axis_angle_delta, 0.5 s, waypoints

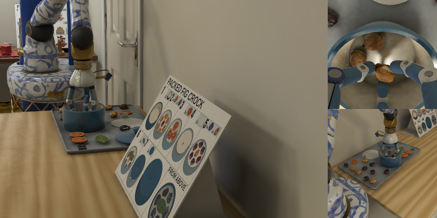R 545 104 861, -1 0 -100, 93 -36 0, 26, tips 0 -21 147, 19 10 147, -18 11 146. Base. Camera 2337 -142 1341, -93 27 -25, 28 96 1

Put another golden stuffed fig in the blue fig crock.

position: 0.0 0.0 -2.9; rotation: 0.01 -0.62 -0.79 0.1; gripper: 1.2; thumb: 0.0 0.2 -0.1; index: -0.3 -0.2 -0.1; middle: 0.2 -0.1 -0.1
base: 0.0 0.0 0.0
